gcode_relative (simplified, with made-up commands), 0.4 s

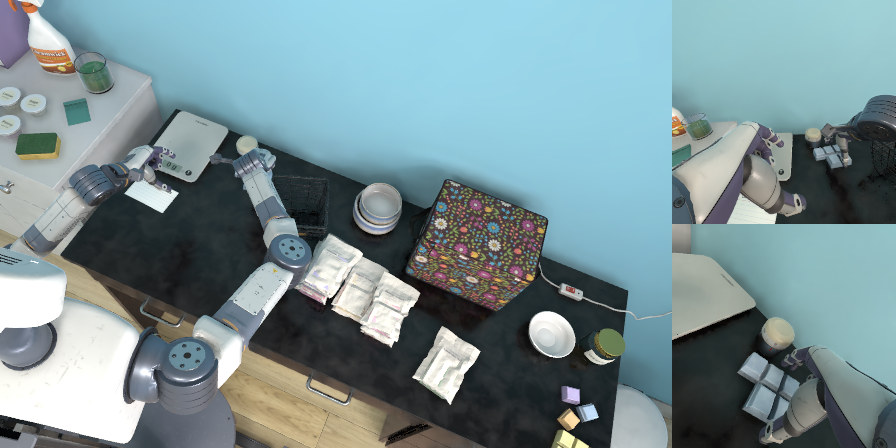R 741 -134 40, 0 3 -100, 100 4 0, 92, tips 15 -7 124, 24 97 125, 6 102 125, -10 40 66, -22 39 60. L 578 42 221, 28 -47 -83, -96 -19 -22, 52, tips 15 -1 124, 15 -93 126, 6 -43 75, -10 -40 66, -22 -39 60. Base. Camera -58 -425 1290, 48 1 -88, 20 -98 9

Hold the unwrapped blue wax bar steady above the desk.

T1 G91 G1 X2.8 Y-0.4 Z-21.2 A0.0 B0.0 C0.0 S76.0
T1 M100 (thumb) 0.2 10.5 0.2
T1 M100 (index) -0.2 -7.4 0.2
T1 M100 (middle) -0.1 -8.0 -0.1
T2 G91 G1 X0.0 Y0.0 Z0.0 A0.0 B0.0 C0.0 S52.3
